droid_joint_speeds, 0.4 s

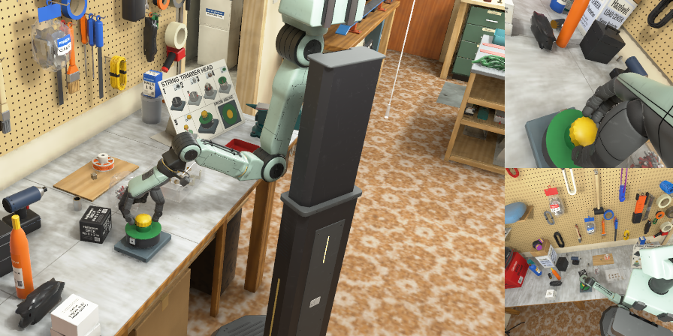R joints -88 4 116 -14 -85 20, 125 498 108, -1 0 -100, 43 90 0, 52, tips 19 21 149, 31 92 150, 8 91 150, -13 48 79. Torso joints 840. Base. Camera -1136 1157 1128, 66 -56 -50, -60 -80 10

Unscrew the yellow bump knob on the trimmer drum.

[-0.34, 0.25, -0.32, -0.80, -0.60, 1.42, 0.55, 0.000, 0.000, 0.000, 0.000, 0.000, 0.000, 0.000, 0.003, 0.000, 0.000, 0.000, 0.000, 0.000, 0.000, 0.000, 0.000]
